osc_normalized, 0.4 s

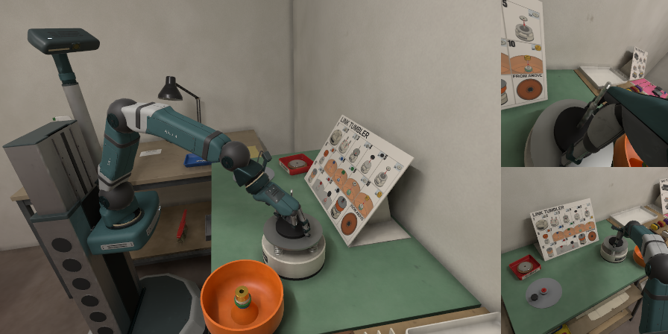R 635 -302 116, 25 19 -95, 60 -80 0, 61, tips 15 -6 125, 15 95 126, 6 45 62. Camera 519 -873 575, 3 90 -44, 99 -7 -8

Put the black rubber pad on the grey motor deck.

[0.001, 0.000, 0.375, 0.000, 0.000, 0.000, -0.32, -0.001, -0.009, -0.004, 0.002, 0.042, -0.008, 0.000, -0.010, 0.032]
